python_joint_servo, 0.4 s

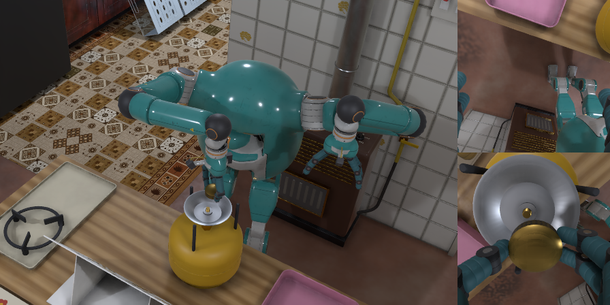R joints 130 42 -72 86 111 -100 -138, 471 -2 329, 0 1 -100, -84 -55 0, 43, tips 0 -30 145, 12 30 146, -12 30 146. L joints 137 93 -75 104 -58 115 -41, 394 319 417, 0 0 -100, 0 -100 0, 126, tips 0 75 145, 12 -74 147, -12 -74 147. Torso joints 415. Base. Camera 1617 259 1524, -73 -15 -66, -25 96 7
right.servo_j([2.270, 0.734, -1.262, 1.502, 1.941, -1.747, -2.406])
right.gripper.move(0.043)
right.move_thumb(0.000, -0.030, 0.145)
right.move_index(0.012, 0.030, 0.146)
right.move_middle(-0.012, 0.030, 0.146)
left.servo_j([2.390, 1.623, -1.303, 1.819, -1.019, 2.006, -0.720])
left.gripper.move(0.126)
left.move_thumb(0.000, 0.075, 0.145)
left.move_index(0.012, -0.074, 0.147)
left.move_middle(-0.012, -0.074, 0.147)
torso.move(0.415)
base.move(0.000, 0.000, 0.000)

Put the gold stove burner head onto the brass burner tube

right.servo_j([2.267, 0.712, -1.261, 1.480, 1.927, -1.738, -2.418])
right.gripper.move(0.029)
right.move_thumb(0.000, -0.004, 0.136)
right.move_index(0.012, 0.008, 0.140)
right.move_middle(-0.012, 0.008, 0.140)
left.servo_j([2.390, 1.624, -1.303, 1.819, -1.018, 2.006, -0.721])
